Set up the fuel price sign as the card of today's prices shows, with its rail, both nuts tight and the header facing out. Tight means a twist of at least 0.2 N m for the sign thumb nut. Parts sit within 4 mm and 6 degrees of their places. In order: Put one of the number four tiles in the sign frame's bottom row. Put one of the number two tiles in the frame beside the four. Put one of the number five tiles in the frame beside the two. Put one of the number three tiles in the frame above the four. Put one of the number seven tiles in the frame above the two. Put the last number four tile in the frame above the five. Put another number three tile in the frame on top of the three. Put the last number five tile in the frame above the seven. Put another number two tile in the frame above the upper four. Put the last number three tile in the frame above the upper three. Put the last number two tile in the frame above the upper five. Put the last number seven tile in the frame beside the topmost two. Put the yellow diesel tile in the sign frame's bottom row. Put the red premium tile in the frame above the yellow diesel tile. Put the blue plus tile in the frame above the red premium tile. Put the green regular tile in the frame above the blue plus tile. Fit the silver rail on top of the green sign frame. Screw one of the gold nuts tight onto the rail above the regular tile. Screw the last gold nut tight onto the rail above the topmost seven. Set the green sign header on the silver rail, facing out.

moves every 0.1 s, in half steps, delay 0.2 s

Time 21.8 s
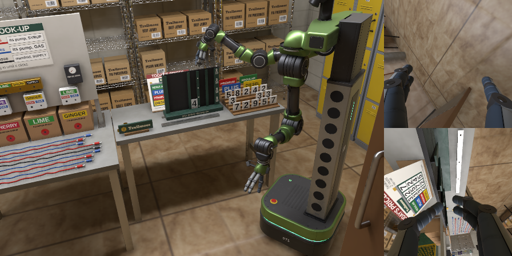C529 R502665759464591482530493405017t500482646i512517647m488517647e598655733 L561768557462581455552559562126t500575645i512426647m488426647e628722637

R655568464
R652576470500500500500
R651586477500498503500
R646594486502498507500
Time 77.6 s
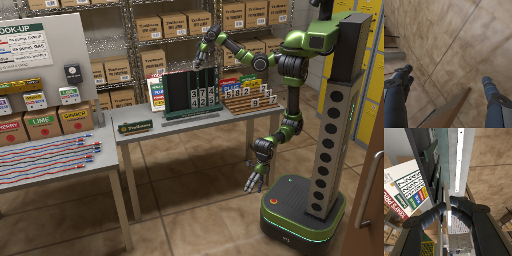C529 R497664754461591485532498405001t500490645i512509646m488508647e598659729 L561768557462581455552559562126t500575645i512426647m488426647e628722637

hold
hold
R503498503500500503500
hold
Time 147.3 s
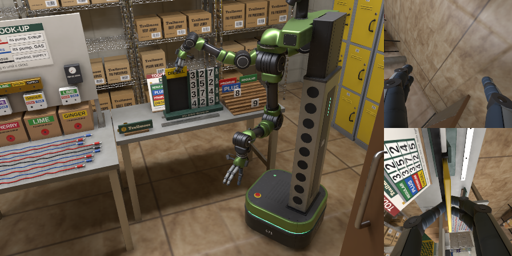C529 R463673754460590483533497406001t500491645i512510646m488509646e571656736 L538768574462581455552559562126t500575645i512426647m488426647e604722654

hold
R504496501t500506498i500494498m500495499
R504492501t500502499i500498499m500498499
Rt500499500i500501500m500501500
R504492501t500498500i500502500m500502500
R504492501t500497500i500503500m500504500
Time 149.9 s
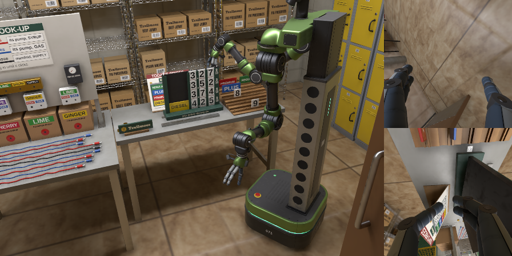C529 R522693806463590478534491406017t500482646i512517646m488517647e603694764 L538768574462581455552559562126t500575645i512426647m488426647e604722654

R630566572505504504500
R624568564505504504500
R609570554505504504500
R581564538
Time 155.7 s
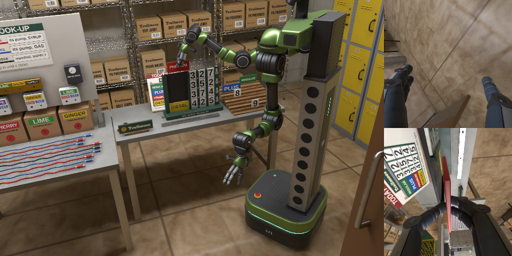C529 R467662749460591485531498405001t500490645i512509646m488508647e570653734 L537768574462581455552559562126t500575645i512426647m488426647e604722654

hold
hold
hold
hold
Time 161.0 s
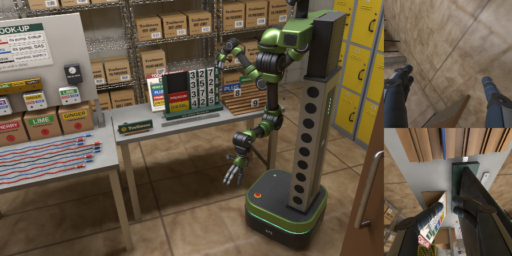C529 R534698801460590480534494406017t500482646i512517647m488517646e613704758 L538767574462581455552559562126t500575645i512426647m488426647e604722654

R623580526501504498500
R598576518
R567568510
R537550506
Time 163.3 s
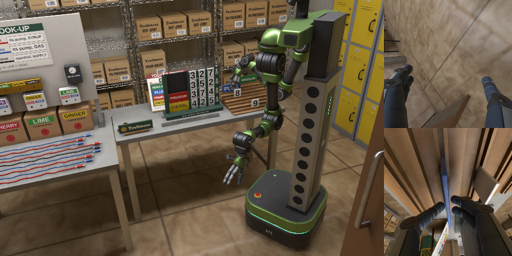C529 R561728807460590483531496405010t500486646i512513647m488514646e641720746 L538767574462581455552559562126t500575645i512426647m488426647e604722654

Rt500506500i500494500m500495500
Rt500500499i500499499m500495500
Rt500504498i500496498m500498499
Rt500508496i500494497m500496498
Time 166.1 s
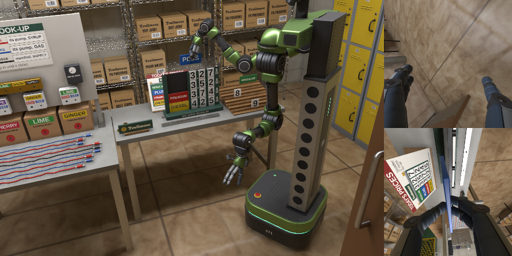C529 R486655764459590482532496406001t500491645i512509647m488510646e576666746 L538768574462581455552559562126t500575645i512426647m488426647e604722654

R410548436502502501500
R428544467
R452532488
hold
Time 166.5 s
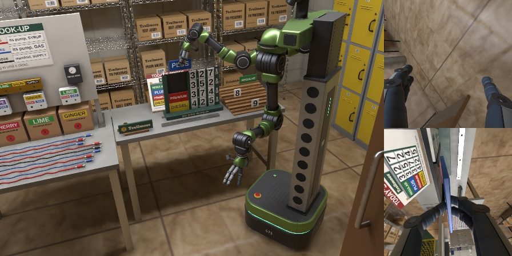C529 R470661750460590484531497405001t500491645i512509647m488510646e571656735 L537768573462581455552559562126t500575645i512426647m488426647e604722654

R493508505
R500500503t500508497i500491496
hold
hold
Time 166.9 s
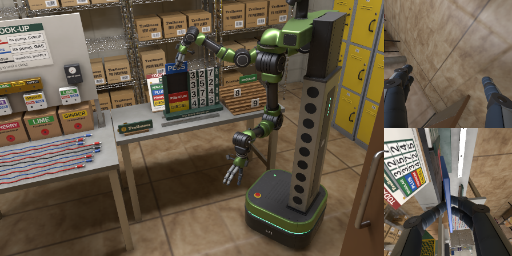C529 R465664749459590484531497405001t500491645i512509647m488510646e570652734 L538768574462581455552559562126t500575645i512426647m488426647e604722654

hold
hold
R506498502
hold
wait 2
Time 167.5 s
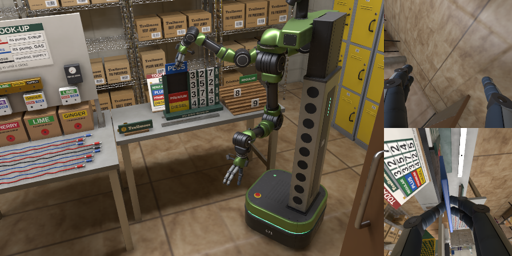C529 R465664749459590484531497405001t500491645i512509647m488510646e570652734 L538768574462581455552559562126t500575645i512426647m488426647e604722654

R503500508500502497500
R501504517498504496500
R499508523
R498512524
R499514520
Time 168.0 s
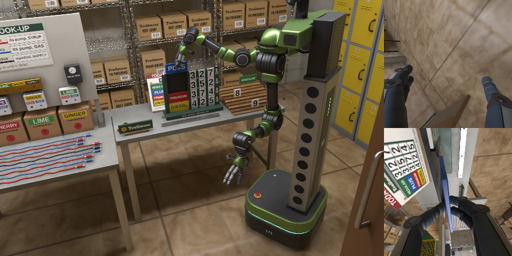C529 R465664750460590484530497405001t500491645i512509647m488510646e570651734 L538768574462581455552559562126t500575645i512426647m488426647e604722654

R501514511
R502518504
R504526498
R504532498
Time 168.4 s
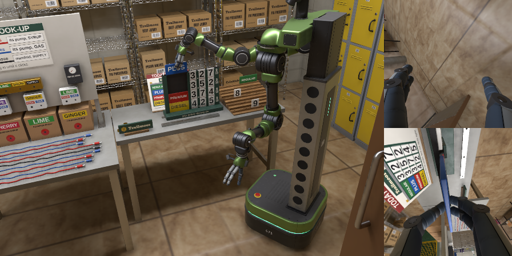C529 R464667754461591484529496404001t500490645i512509647m488509646e570651736 L538768574462581455552559562126t500575645i512426647m488426647e604722654

R504532498
R506524500
hold
hold
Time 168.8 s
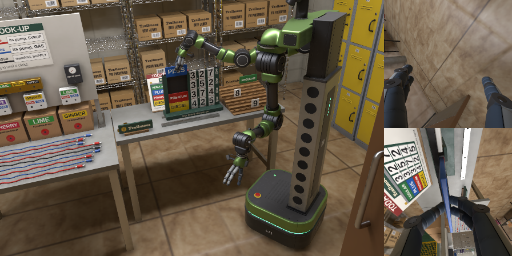C529 R464671753461591484529496404001t500490645i512509647m488509646e570653736 L538768574462581455552559562126t500575645i512426647m488426647e604722654

hold
hold
R504496501t500504498i500496498m500497499
R503492500t500501500i500499500m500499500
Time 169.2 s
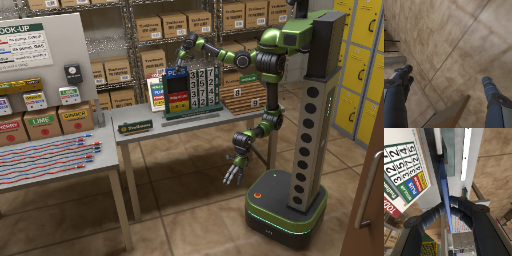C529 R464673753461591484529496404001t500490645i512509647m488509646e571655736 L538768574462581455552559562126t500575645i512426647m488426647e604722654

Rt500498500i500502500m500502500
R503490500t500497500i500503500m500503500
Rt500496500i500504500m500504500
R504490501t500494500i500507500m500507500
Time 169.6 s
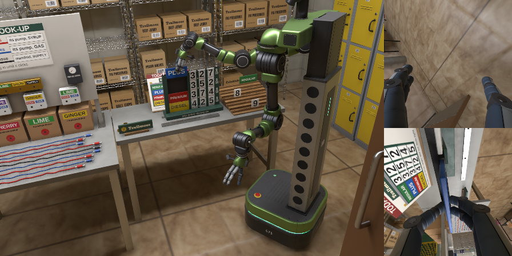C529 R464673753461591484529496404004t500489646i512510647m488511646e571654736 L538768574462581455552559562126t500575645i512426647m488426647e604722654

R504478501m500504500
R509462505m500503500
R526454528498500496500
R552460556494498492500
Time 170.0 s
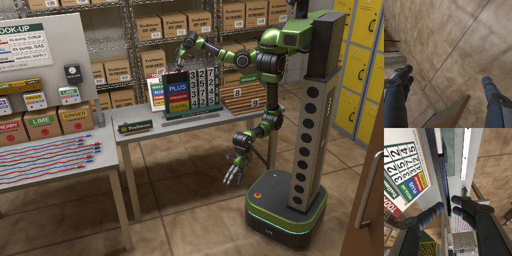C529 R464672753461591484529496404015t500484646i512516647m488516646e570654736 L538768574462581455552559562126t500575645i512426647m488426647e604722654

R582480586491498489500
R603504601489496488500
R617524606489494488500
R624532601489492488500
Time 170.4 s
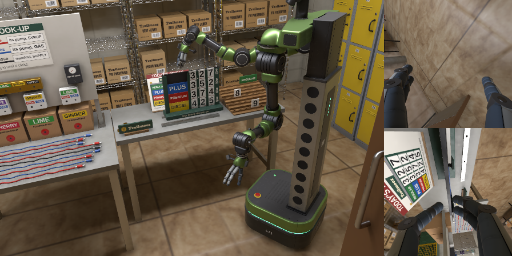C529 R470665760464591482529493405017t500482646i512517647m488517646e571653741 L538768573462581455552559562126t500575645i512426647m488426647e604722654

R629538595489492491500
R633540591491492492500
R636544588491492495500
R637546583493492496500
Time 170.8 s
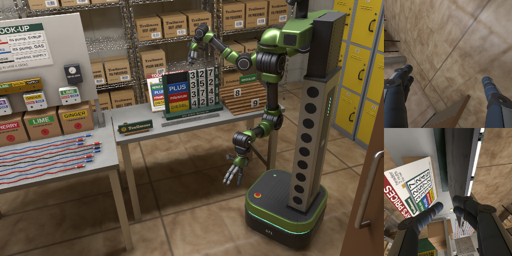C529 R488670777470592476532486406018t500482646i512517647m488517646e578666752 L538768574462581455552559562126t500575645i512426647m488426647e604722654

R639548580494494498500
R639550577496494499500
R639550577497496500500
R638550576497496503500
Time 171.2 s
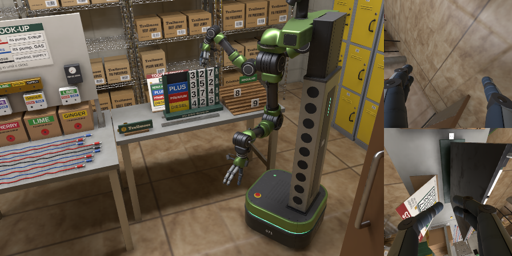C529 R510677791473592471535481408018t500482646i512517647m488517646e589679762 L538768574462581455552559562126t500575645i512426647m488426647e604722654

R639550575499498504500
R637550573
R639550575502500504500
R639548575503502505500
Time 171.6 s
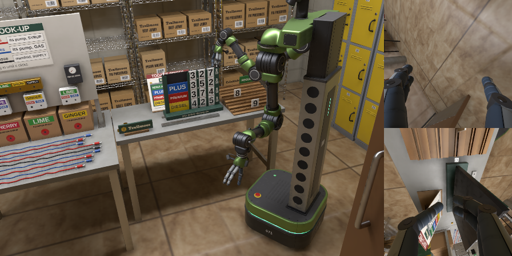C529 R532685804472591469537481409018t500482646i512517647m488517646e604691768 L538767574462581455552559562126t500575645i512426647m488426647e604722654

R640548573505502507500
R640546570505504507500
R640546570508504507500
R641546569508506507500
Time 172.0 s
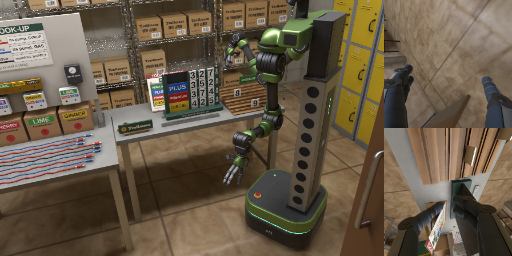C529 R556695818468590471537483409018t500482646i512517647m488517646e623703772 L538767574462581455552559562126t500575645i512426647m488426647e604722654

R642548564510506506500
R641552560510508506500
R632556552510508506500
R617560545509508505500
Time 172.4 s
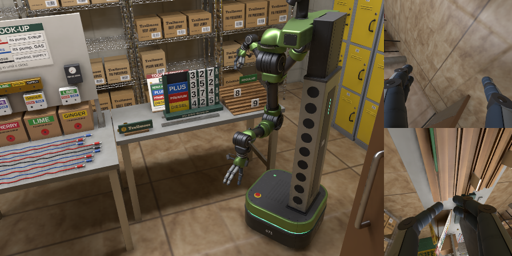C529 R576701829464590475535488407018t500482646i512517647m488517646e634708772 L538767574462581455552559562126t500575645i512426647m488426647e604722654

R587558530507506504500
R557550520
R529534509
hold
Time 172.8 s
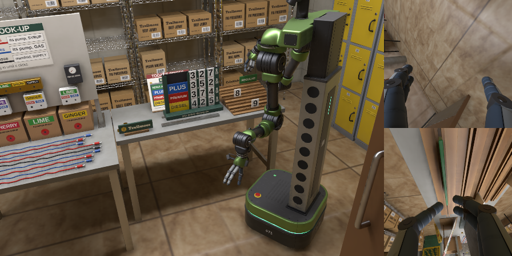C529 R595711837460590481532494405018t500482646i512517647m488517646e646713767 L538767574462581455552559562126t500575645i512426647m488426647e604722654

hold
hold
hold
hold
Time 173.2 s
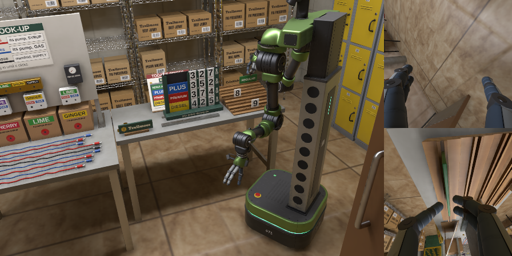C529 R599715839460590482531495405018t500482646i512517647m488517646e648715765 L538767574462581455552559562126t500575645i512426647m488426647e604722654

R500498497
R498498496
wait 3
R500516497
R500532497503500500500
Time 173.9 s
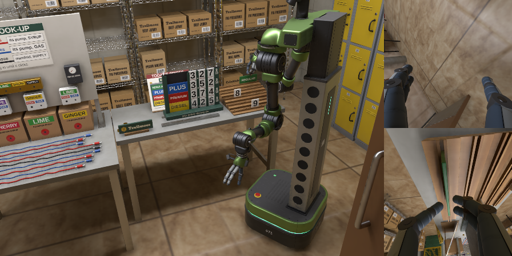C529 R598715838460590482531495405018t500482646i512517647m488517646e648715765 L538767574462581455552559562126t500575645i512426647m488426647e604722654

R501548496
R501552496t500505499i500494499m500496500
R501542498t500506499
R501530498t500506500i500494500m500495501
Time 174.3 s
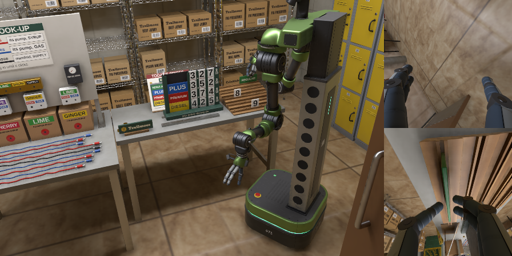C529 R598720838460590483531496405017t500482646i512517647m488517646e649716763 L538767574462581455552559562126t500575645i512426647m488426647e604722654

Rt500504500i500495500m500495500
Rt500504500i500495500m500495500
R501500498t500505500i500494500m500494500
Rt500499500i500499500m500495500
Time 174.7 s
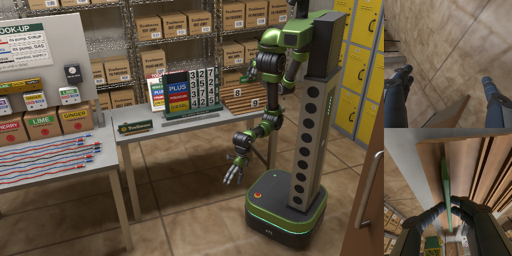C529 R598725838460590483531496405004t500489645i512510647m488511647e650717760 L538767574462581455552559562126t500575645i512426647m488426647e604722654

Rt500502499i500497499m500498499
Rt500506497i500495497m500496497
R501490498t500510496i500494497m500495497
R501472498i500494497
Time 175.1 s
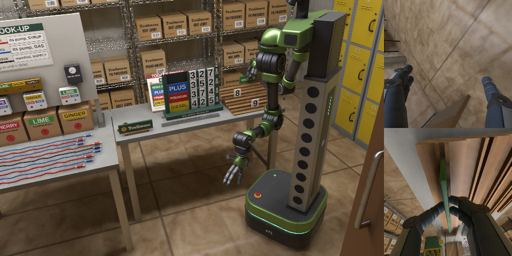C529 R598725838460590483531496405003t500488646i512509647m488509647e650717760 L538767574462581455552559562126t500575645i512426647m488426647e604722654

R495442496i500493497
R484412491499498502500m500494497
R456396481497494500500
R422398465494490498500
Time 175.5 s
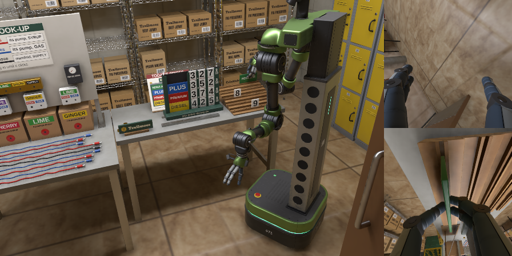C529 R598720838460590483531496405001t500490645i512509647m488509647e649717761 L538767574462581455552559562126t500575645i512426647m488426647e604722654

R391410451494488498500
R372424440493486496500
R364432434494486498500
R363438430494486498500
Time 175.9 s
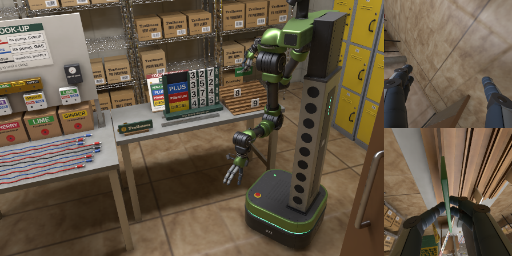C529 R586705832462590479536493407001t500490645i512509647m488509646e642712769 L538767574462581455552559562126t500575645i512426647m488426647e604722654

R363440427497488497500
R364440425498490499500
R365438424498490499500
R368434423500492500500
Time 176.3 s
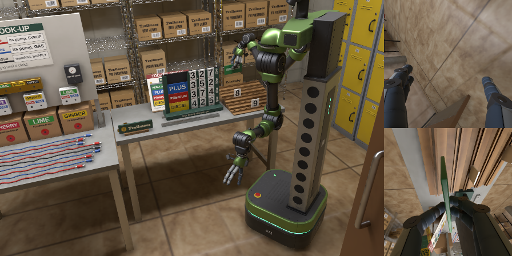C529 R563695821465590474542490410001t500490645i512509647m488509646e628706772 L538767574462581455552559562126t500575645i512426647m488426647e604722654

R371428423502492501500
R375424422504494501500
R378420421
R380418418506498502500
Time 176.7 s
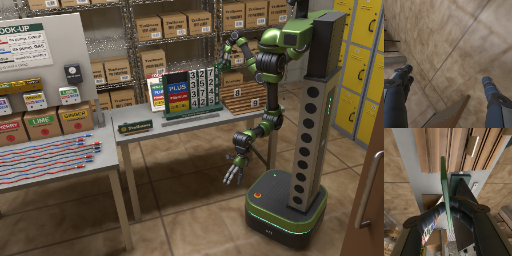C529 R542685808467590472546490412001t500490645i512509647m488509646e613698770 L538767574462581455552559562126t500575645i512426647m488426647e604722654

R383416418
R387416414505500504500
R389418408505502504500
R392424402503504505500
